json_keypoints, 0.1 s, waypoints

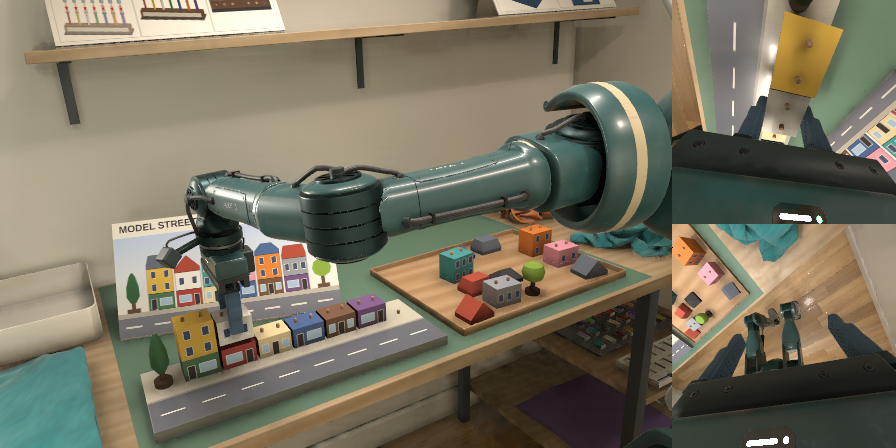R 346 -262 1098, 1 12 -99, -12 -99 -12, 110. L 252 686 874, 0 1 -100, 96 28 1, 43. Base. Camera -556 619 1290, 94 -13 -32, -16 -98 -7
{"right": {"points": [345.8, -276.3, 1217.2, 354.2, -197.6, 1106.0, 338.8, -325.8, 1090.2]}, "left": {"points": [251.0, 684.9, 993.9, 281.7, 694.5, 874.0, 221.3, 676.9, 873.7]}, "base": [0.0, 0.0, 0.000]}

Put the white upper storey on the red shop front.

{"right": {"points": [346.1, -275.7, 1217.6, 354.3, -197.6, 1106.1, 339.1, -325.8, 1090.9]}, "left": {"points": [253.0, 683.9, 985.0, 277.6, 692.0, 864.9, 226.7, 677.6, 865.1]}, "base": [-0.4, 0.1, 0.000]}
